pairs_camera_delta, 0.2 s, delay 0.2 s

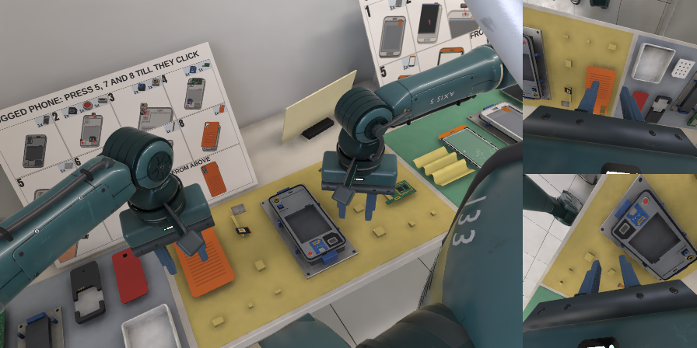R 164 65 684, 12 70 70, -97 -6 23, 33. L -113 127 591, 12 70 70, -91 36 -19, 39. Base. Camera 1422, -13 -70 -70

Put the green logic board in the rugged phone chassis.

R: position x=+32 y=-19 z=+14 rotation rx=+2.2 ry=+11.8 rz=+11.5 | base forward=+0 left=+0 turn_left=+0.0
